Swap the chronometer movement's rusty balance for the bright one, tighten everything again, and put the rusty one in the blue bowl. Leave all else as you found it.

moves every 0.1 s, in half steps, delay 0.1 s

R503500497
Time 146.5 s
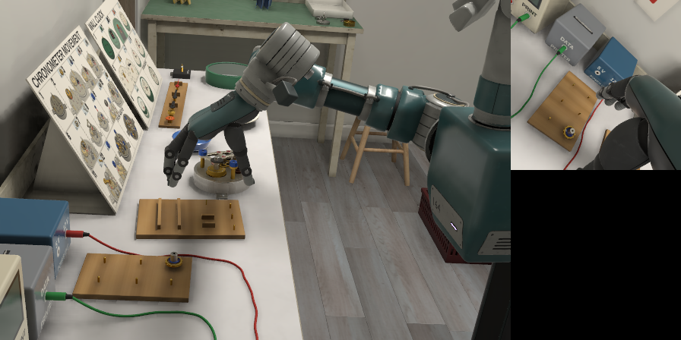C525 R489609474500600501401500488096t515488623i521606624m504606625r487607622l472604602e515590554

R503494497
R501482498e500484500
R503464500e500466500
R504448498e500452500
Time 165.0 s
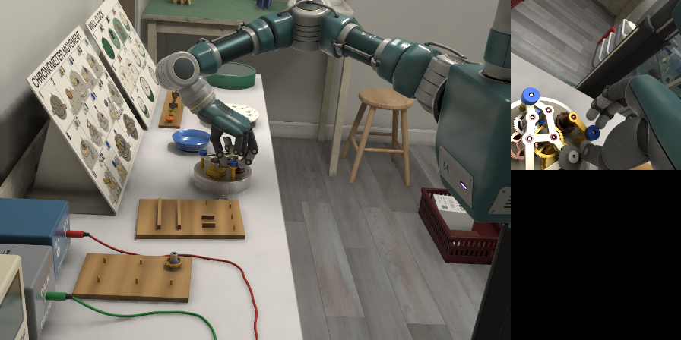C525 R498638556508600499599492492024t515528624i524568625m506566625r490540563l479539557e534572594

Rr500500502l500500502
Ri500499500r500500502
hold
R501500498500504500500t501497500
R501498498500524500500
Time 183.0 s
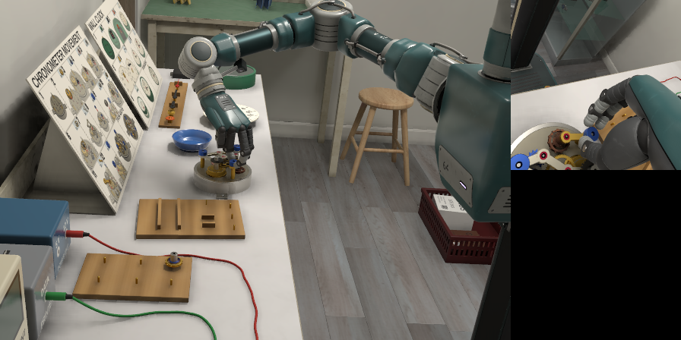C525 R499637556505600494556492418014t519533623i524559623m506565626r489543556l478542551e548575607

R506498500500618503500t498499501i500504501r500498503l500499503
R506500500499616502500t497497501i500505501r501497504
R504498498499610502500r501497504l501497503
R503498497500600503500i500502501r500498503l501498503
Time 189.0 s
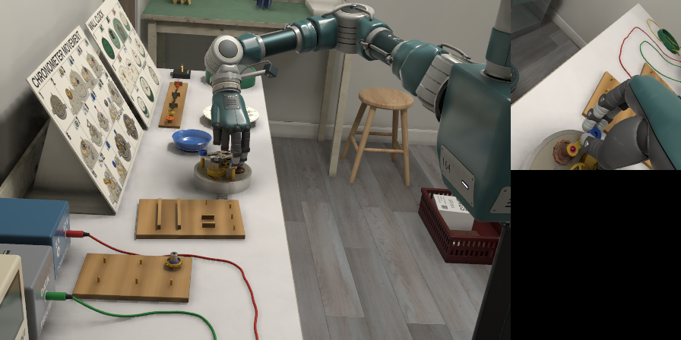C525 R499638556502600493532493405005t518537623i523553624m506561627r490543556l478542551e562578615

R495500493500382497500m500486493
R497500492500382497500i500499499m500488494e411482426
R497498492501392498500m499490496e427480432
R498496490501412498500t494508497i501501500e449478446
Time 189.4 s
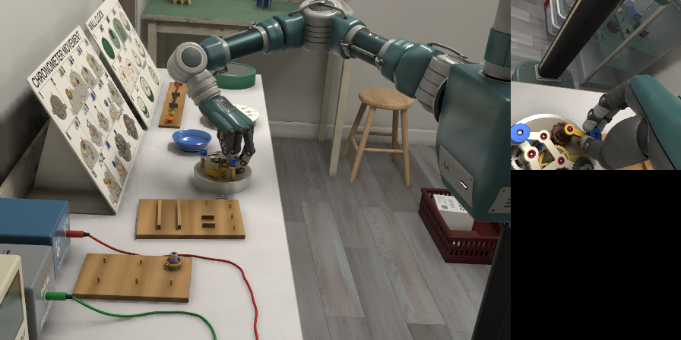C525 R499638557506600496591493459007t517534624i523552624m507560626r490543556l478542551e542575602

R501498490501442498500t497504498m499495498
R501498490500472497500t499500500i499499500m501500500
Rt500499500i499500500m501501500
Rt499498500i499501500m500501499
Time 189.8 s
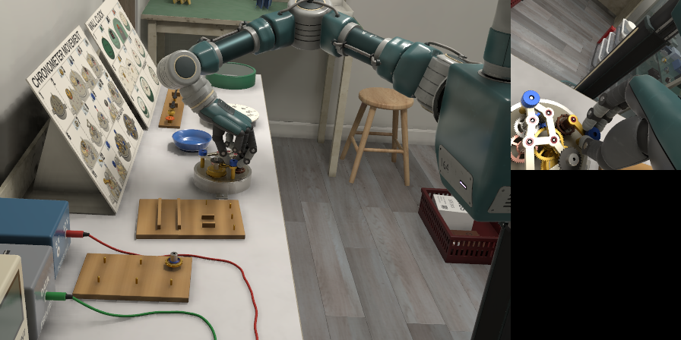C525 R498638556508600499599492493009t518533624i523554624m507561626r490543556l478542551e535572595

Rt499498500i500501499m500501499
Rt499498500i500502500m500502500
Rt499496500i500507500m500504500r500498504l501498502
Rt498496500i500509500m499503500l500499503
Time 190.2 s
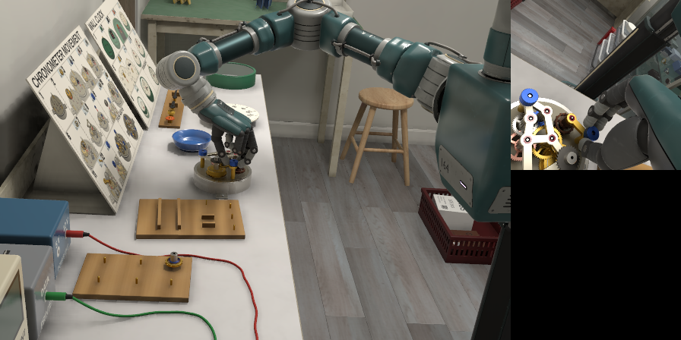C525 R498638556508600499599492493015t517531624i524558625m507563626r490543556l478542551e534572594

R503498497t498498500i500508500r500498507l501498505
Rt499500500i500503501l500499504
Ri500500501r500500503
Rr500500502l500500502
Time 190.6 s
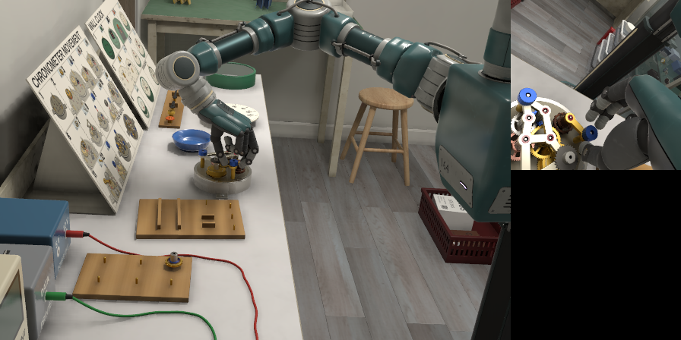C525 R498638555508600499599492493023t515528624i523567625m506565626r490541563l478540556e534572594

Ri500499500r500500502
Rl500500502
Rr500500501
R503498497502504501500
R503498500502524501500l501499501
R503496500500552500500
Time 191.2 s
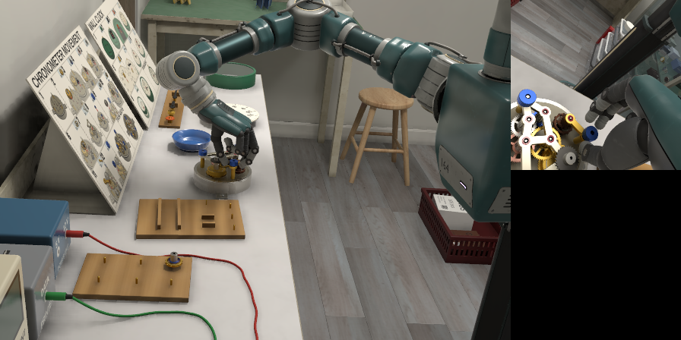C525 R498638555508600499599492490022t516528624i523565625m506565626r490541565l478540559e534572594

R503496503499584502500e543508545
R504494501499604502500
R506494502499614502500e583510569
R507496501500618500500
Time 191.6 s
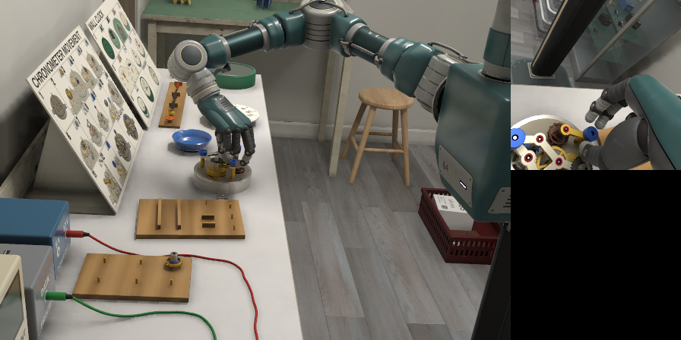C525 R499637556506600495576492436022t516528624i523565625m506565626r490541566l479539560e543573603

R506496500500620500500
R506498500502618501500
R504498498500616503500
R504498498500612503500
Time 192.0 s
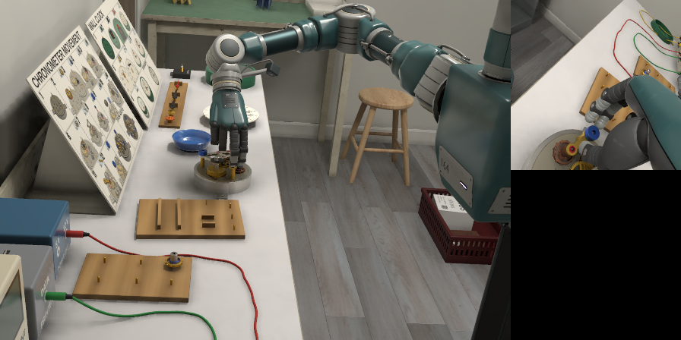C525 R499637556501600493505493400022t516528624i523565625m506565626r490541566l479539560e563578616

R504498498500604503500
R504498495500592503500
R504498495500586503500
R504498495500582503500
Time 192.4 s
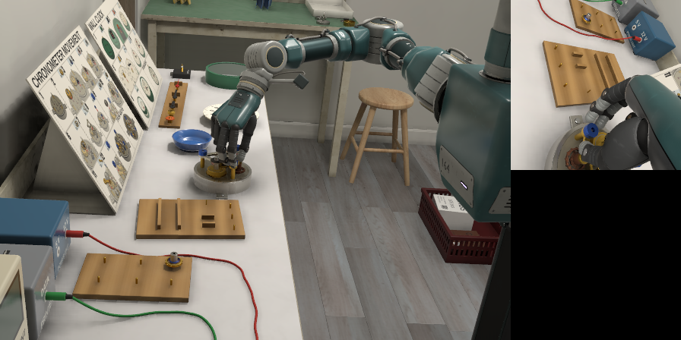C525 R499637556496600494439493421022t516528624i523565625m506566626r490541566l479539560e581586622

R504496495500582503500
R502498494500582503500
R502498494499584502500
R501498496500584500500
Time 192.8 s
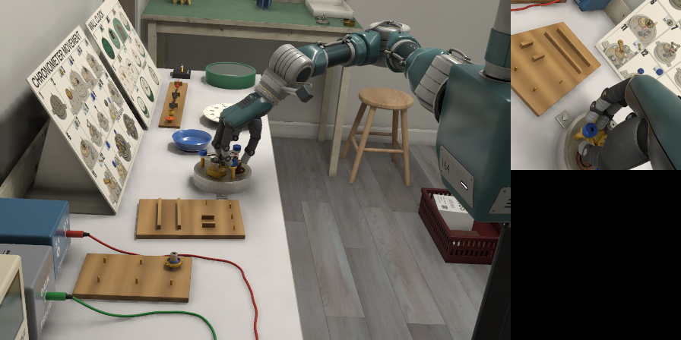C525 R500637556493600498406493466022t516528624i523565625m506566626r490541566l479539560e585588623

R500498494502588501500
R498498496502596501500
R498500496502606501500e376456456
R498500496500614500500
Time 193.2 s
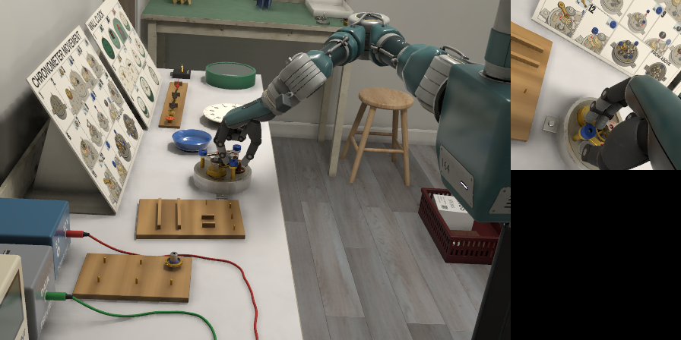C525 R499637556493600501405493529022t516528624i523565625m506566626r490541566l479539560e572583620

R498500496503618500500e361452419
R498502496501618498500
R500502497503618497500e400462414
R501504498503618497500e420452415
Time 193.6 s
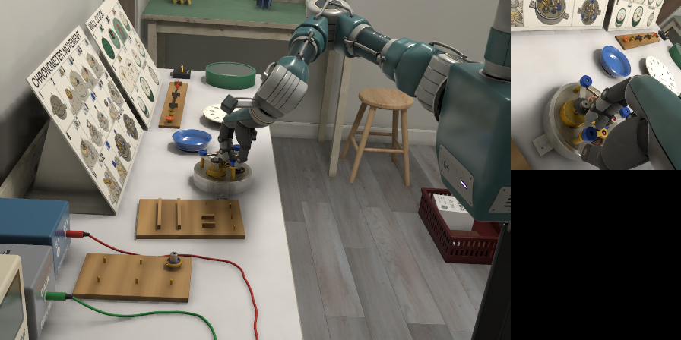C525 R499637556496600505455493589022t516528624i523565625m506566626r490541566l479539560e546575606

R500498500504612498500e440442422
R501498498501596498500e464462447
R501498498500570500500e479478466
R503500500498538499500
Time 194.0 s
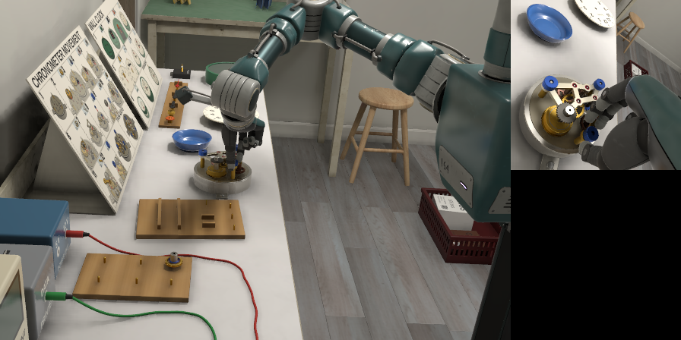C525 R499638556501600507525493596022t516528624i523565625m506565626r490541566l479539560e533566591

hold
hold
Rt499503500i500496500m500496500
Rt499504500i500495500m500494500
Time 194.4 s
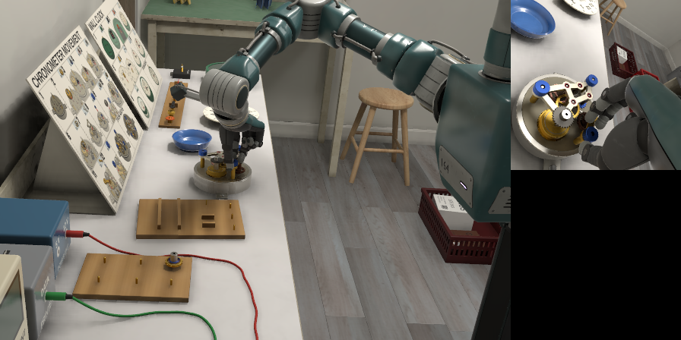C525 R499638556503600507535493593022t515528624i523565625m506565626r490541566l479539560e532565589

Rt500504500i500495500m500494500
Rt500499500i500495500m500494500
Ri500495500m500494500
Ri500494500m500497500
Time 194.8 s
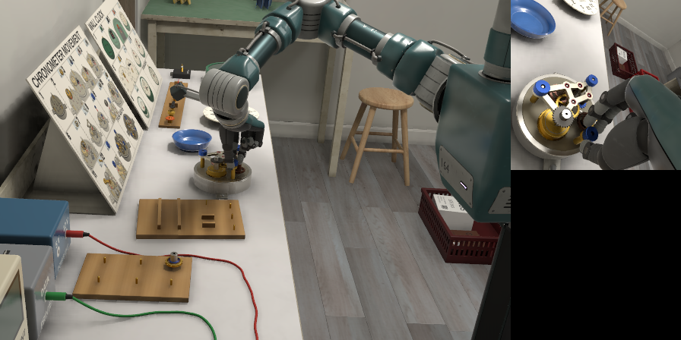C525 R499638556503600507535493593014t515530624i524559626m506558626r490541566l479539560e532565589

Ri500494500m500500499
Rt501505499i500498499m500497499
R501500496t501510498i499497498m499495498r500500498l500501498
Rt501514497i498495497m499492497r500500497l501500497
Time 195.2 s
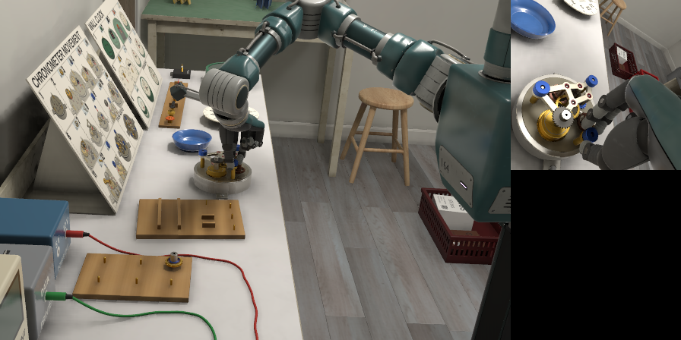C525 R499638556503600507535493593012t515530624i524556626m507557626r490541566l479539560e532565589

R503500497500492500500l501500497
R503498497502470501500i498492497m500492496r500500497l501500497
R504498498502444501500r500500497e515490516
R504498498500414500500m500492497r500500497l500500498
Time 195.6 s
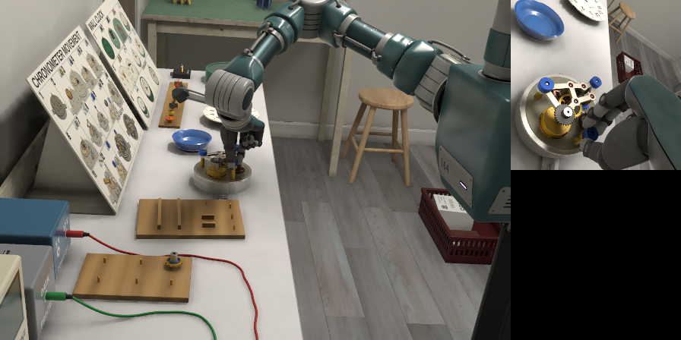C525 R499638556502600507522492597009t516532624i524556625m506556625r490540562l479539556e533564590

R503498500500394500500t499511496r500500497l500500498e549492550
R506498500500386500500
R507500498500386500500t498512496m500494497r500501498l500501498e586532585
R507500495500384500500e608574599
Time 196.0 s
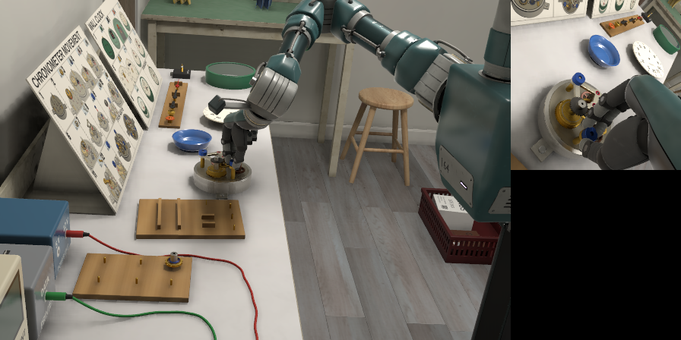C525 R499638556496600506452493587009t516531624i524556626m506555625r491540559l479539553e542563599

R508500497500384500500e634596602
R508500499500388500500m499493497r499501498l500501499
R510498501500392500500
R508500499500398500500
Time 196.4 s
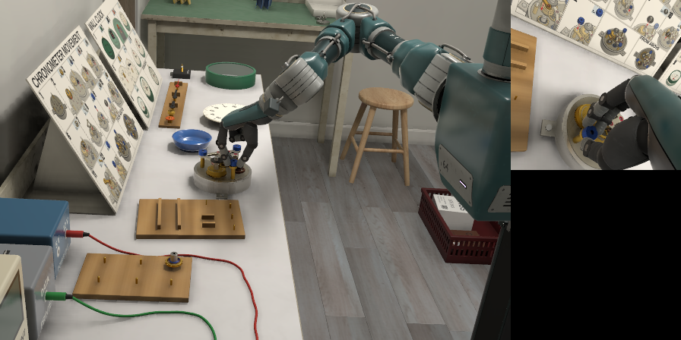C525 R499638556493600502404493527009t516533624i524557626m506557626r490542557l479541552e565578617

R508500499497406500500t498509498m499491496r500502499l500501499
R507500501497412500500
R507500501498416499500
R506500502498420499500
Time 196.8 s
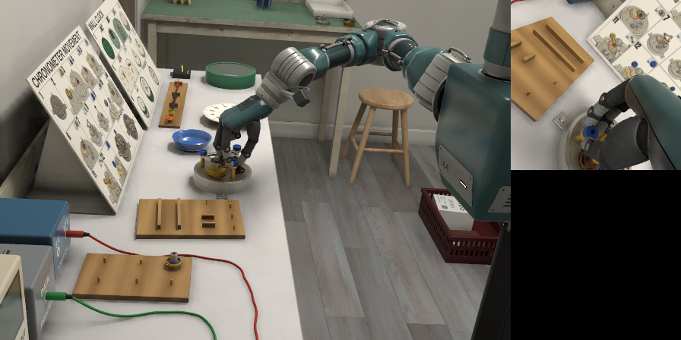C525 R499638556492600498408492462009t515534624i524558626m505557626r490543556l478542551e584587622

R506502502497420497500
R505500504497420497500
R503502503498418496500
R503502503498410499500
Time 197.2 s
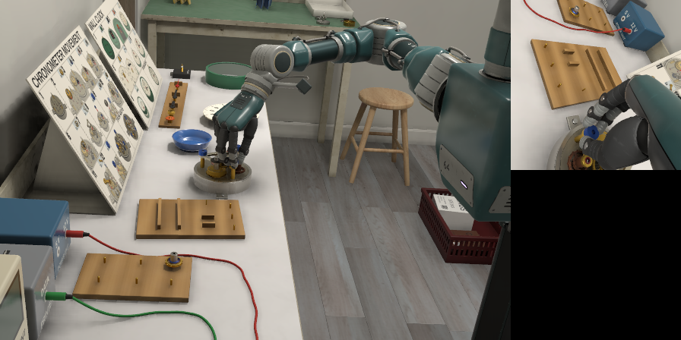C525 R499638556495600494442492419009t518534624i524557626m505559627r490543555l478542551e583586622

R500500503498402499500t493508497i499493498
R497500503497406497500
R496500502500420497500t490505497i500498499e423472470
R497500500498448499500
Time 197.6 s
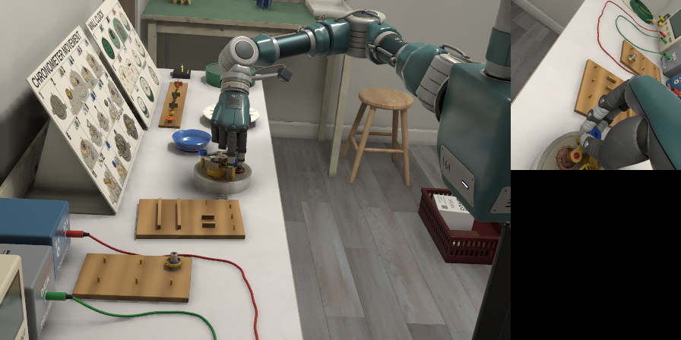C525 R500638556500600492502492400005t518536623i523552624m505560627r490543555l478542551e569582619

R497500500498476499500t493505498i500501500m500487494
Rm500486493
R498500499501500498500
hold
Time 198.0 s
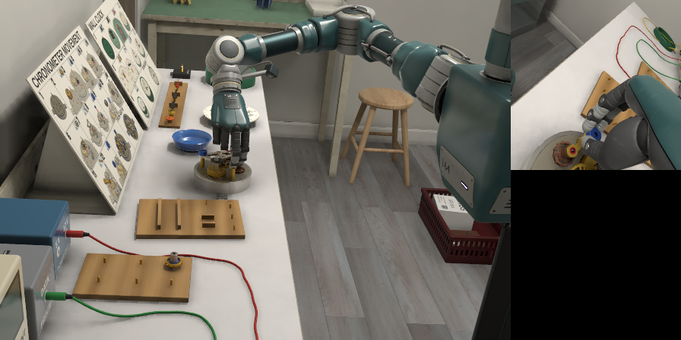C525 R500638556501600491519491402006t516535623i523552624m506560627r490543555l478542551e562579616

hold
Rt496505499m500491496
Rt499502500m500497499
Rt500499500m500501500
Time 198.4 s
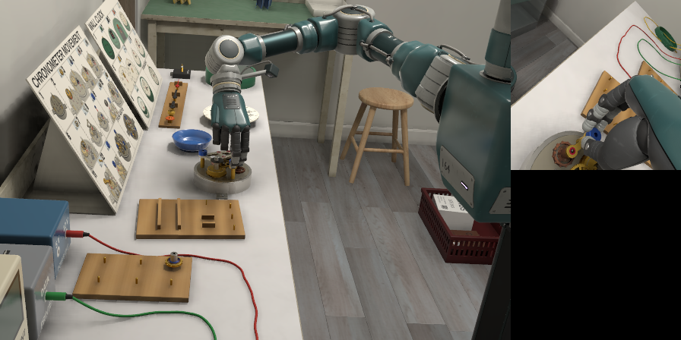C525 R500638556501600492519492402007t516534624i523552624m506560627r490543555l478542551e562579616

Rt500498500i500501500m500501500
Rt499497500i500502500m500501500
Rt499496500i500503500m500501499
Rt498493500i500508500m499505499r500499502l500499501
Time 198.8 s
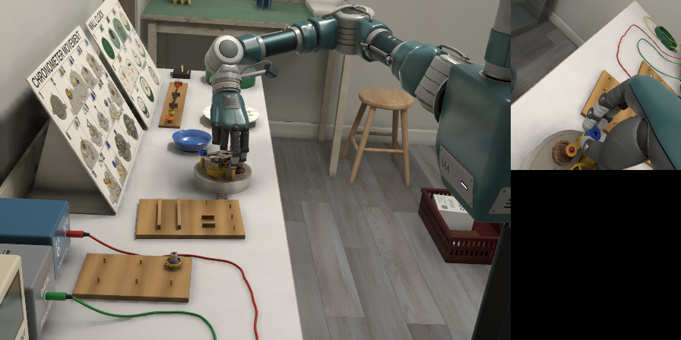C525 R499638556501600492519492402010t517534623i524555625m506563627r490543555l478542551e562579616

Rt498491501i500510500m500505498r500498504l500498504
Rt498491501i500509500m500502499r500496505l501498506
Ri500504501r500499506l500500504
Rt500501501r500500504l500500502
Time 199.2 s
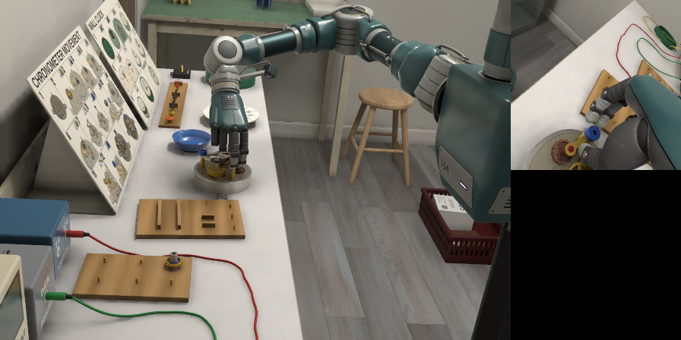C525 R499638556501600492519492402027t515524624i524566625m506567625r490540560l478540555e562579616

Rt500504501m500499500r500501503l500500502
Ri500499500r500500502
Rt500503500r500500502
Rl501500501
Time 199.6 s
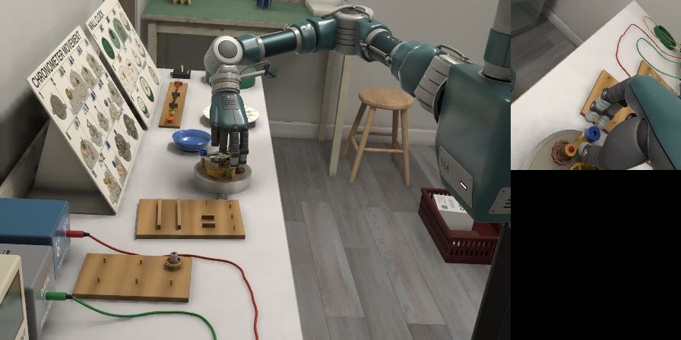C525 R499638556501600492519492402023t515527625i524565625m506566625r490541564l478540558e562579616

Rr500500501
hold
R500500494t500501500m500499500l500499501
Rt500506500i500495500m500495500
R500500494
Rt500506500i500495500m500495500
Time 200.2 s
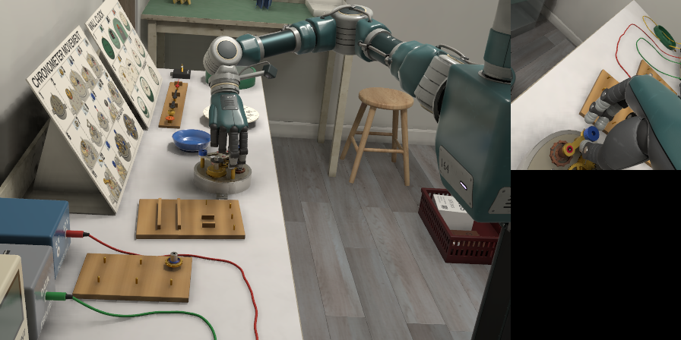C525 R499638555502600492519492402017t515531625i524562626m506562626r490541566l478539559e561579615

Rt500501499i500495500m500495500
Ri500495500m500495500
Ri500494499m500500499
Rt500507499i500499500m500498499
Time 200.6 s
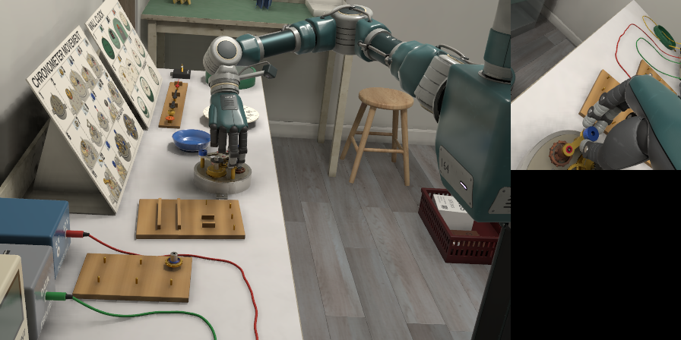C525 R498638555502600492519492402012t515530625i524557626m506558626r490541566l478539559e561579615

Rt501513497i499499499m500497498r500500498l501500499
Rt501513497i499498499m500495499r500500497l501500497
Ri499496498m500495498
Rr500500497l501500497
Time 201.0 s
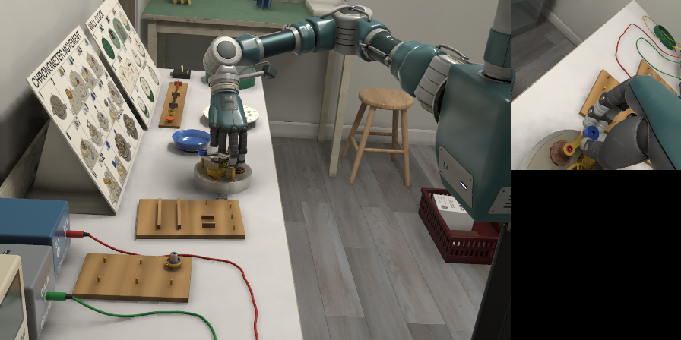C525 R498638555502600492519492402010t515533625i524558626m506558626r490541563l479539557e561579615

Rr500500497
Rl500501498
Rt500512497r500500497l500500498
Rl500500498
R503496497r500501497l500501498
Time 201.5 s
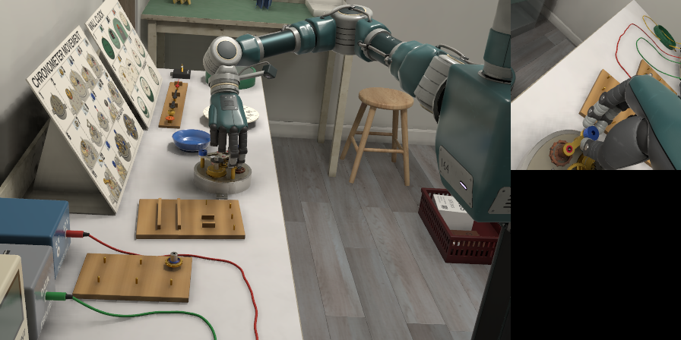C525 R498638555502600492519492402010t515532625i524557625m506558625r490540560l479540554e561579615

R503488497t501514496i499495499m500495498
R503480497500502500500t501515495i499494498m500494497l500501499
R503476497500510500500r499501499l500501499
R501478496500518500500
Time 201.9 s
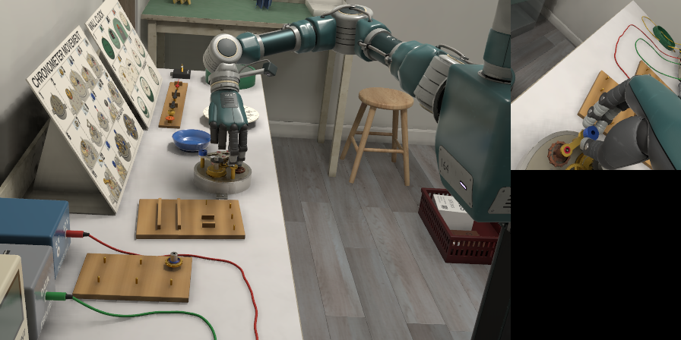C525 R498636555502600492518492402010t515533625i524557626m506558625r490541557l479541552e562579615

R496482486500528500500t500513496r499501499l500501499
R494486474500534500500
R492490467502538501500
R492494467502540501500
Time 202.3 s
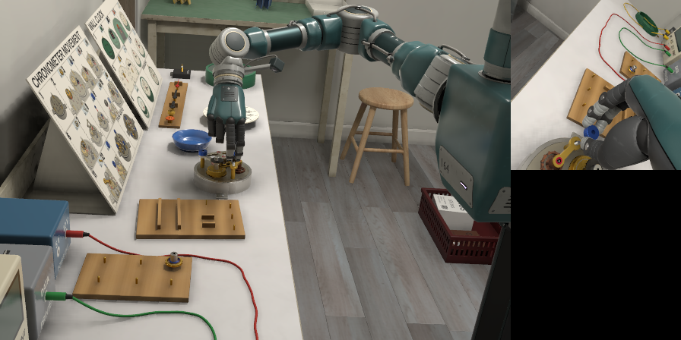C525 R497633553501600492501492400009t515534625i524557625m507558625r490542556l478542551e565579617

R490496465499540502500
R489498464499540502500e504496501
R489498461499540502500e504488501
R490498460500540500500e498488499
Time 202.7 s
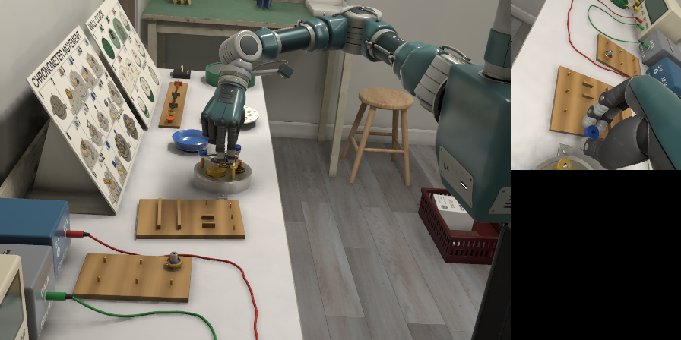C525 R495632546498600492473492404009t515534625i524557625m507558625r489542556l478542551e566579618

R490500460500540500500
R488500458502540501500
R489498461500540503500
R490500462499540502500
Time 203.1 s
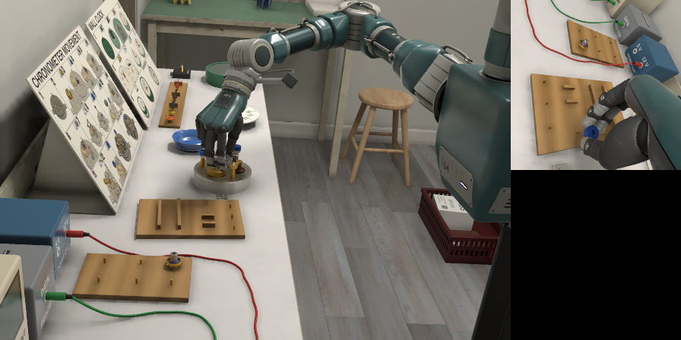C525 R492632538496600493448492415009t515534625i524557625m507558625r489542556l478542551e564576616

R490502465500542500500e478494489
R492506467500542500500e475498489
R494510471500540500500
R495516475499540502500
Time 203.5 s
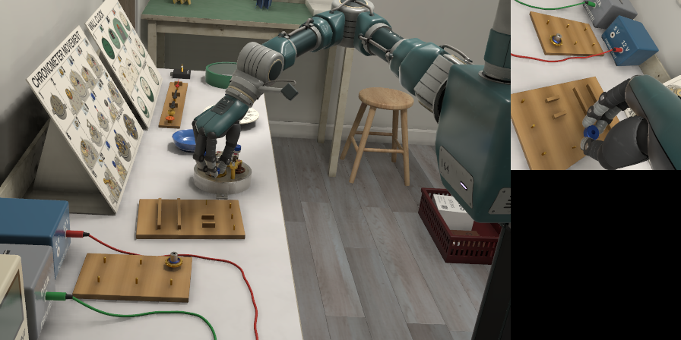C525 R489633532495600495426493433009t515534625i524557625m507558625r489542556l478542551e560574614

R497526482499540502500
R499532489500540500500
R500534494500540500500
R501534496502534501500
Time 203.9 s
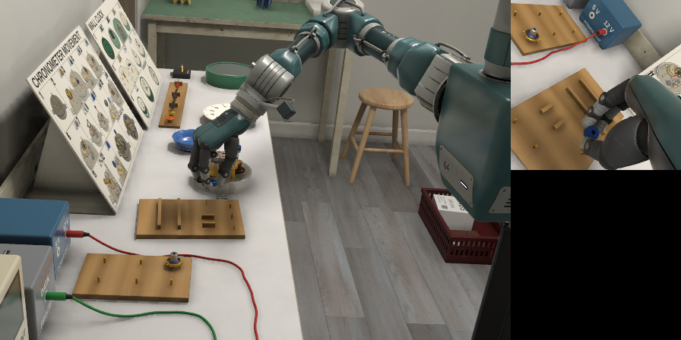C525 R488638528493600496410492456009t515534625i524557625m507558625r489542556l478542551e554574611

R503534497502522501500
R503530500500510500500e491508495
R503518500500504500500e495502496
hold
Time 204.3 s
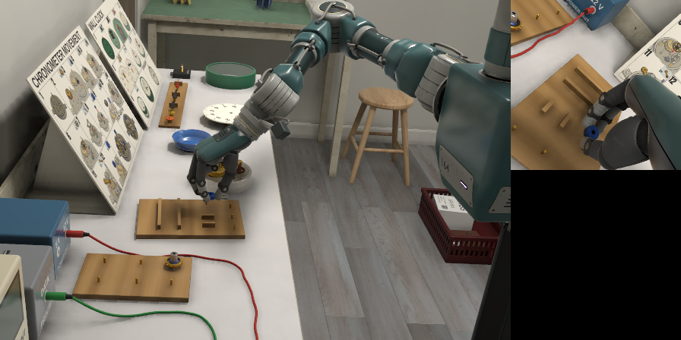C525 R488645528493600498404492472009t515534625i524557625m507558625r489542556l478542551e549576608

hold
hold
R501512496500498500500
R500522494
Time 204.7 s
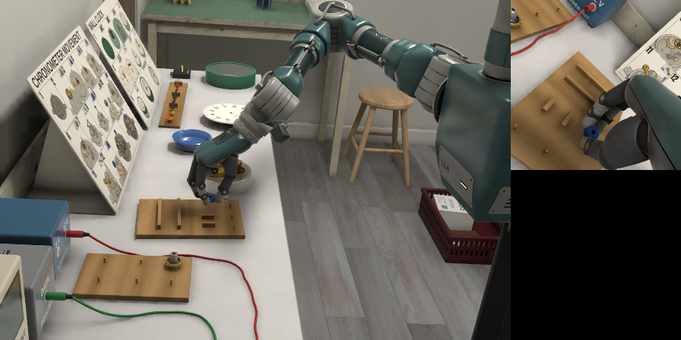C525 R488645528492600498404492472009t515534625i524557625m507558625r489542556l478542551e549576608

R500526494500498500500
R501518496t501510497i499495498m499495498
R503510497t500503499i500498499m500498499
Rt500499500i500501500m500501500
